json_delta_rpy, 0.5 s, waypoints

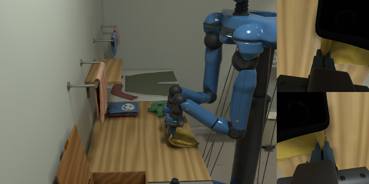R 372 -53 67, 17 4 -98, 98 -5 17, 8. L 377 61 68, 17 -6 -98, -98 5 -17, 8. Base. Camera 663 1422 901, -7 -92 -38, -100 8 -1

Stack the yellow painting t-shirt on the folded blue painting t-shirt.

{"right": {"position": {"x": 37.8, "y": -17.4, "z": 142.9}, "rotation": {"roll": -2.0, "pitch": -34.9, "yaw": 0.7}, "grip": 0.05}, "left": {"position": {"x": 37.5, "y": -17.2, "z": 142.8}, "rotation": {"roll": -2.2, "pitch": -34.9, "yaw": 0.9}, "grip": 0.04}, "base": {"forward": 0.1, "left": 0.0, "turn_left": 0.0}}
